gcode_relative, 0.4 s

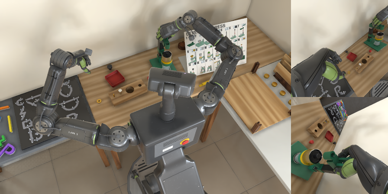R 552 -258 263, 46 -1 -89, 6 100 1, 26, tips 16 25 124, 22 66 126, 4 67 125, -12 62 122, -27 62 110. L 399 225 411, -6 -25 -97, -96 26 -1, 35, tips 16 -21 125, 21 -72 125, 5 -72 125, -13 -72 122, -27 -75 109. Base. Camera -429 274 1309, 52 -21 -83, -41 -91 -3

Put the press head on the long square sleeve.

T1 G91 G1 X0.6 Y-0.2 Z-9.9 A-0.1 B0.8 C-0.1 S11.0
T2 G91 G1 X0.0 Y0.0 Z0.0 A0.0 B0.0 C0.0 S35.9
